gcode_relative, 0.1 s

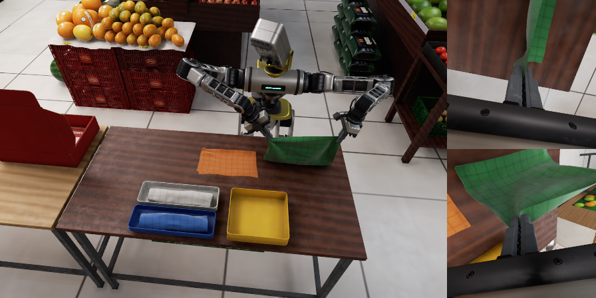R 377 -11 210, 8 64 -76, -7 77 64, 2. L 379 298 221, 0 -21 -98, -100 0 0, 2. Base. Camera 1384 -122 1159, -69 -7 -72, -10 99 0

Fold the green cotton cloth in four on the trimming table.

T1 G91 G1 X9.1 Y0.4 Z-5.3 A0.0 B0.0 C0.0 S0.0
T2 G91 G1 X9.6 Y0.5 Z-5.9 A0.0 B0.0 C0.0 S0.0
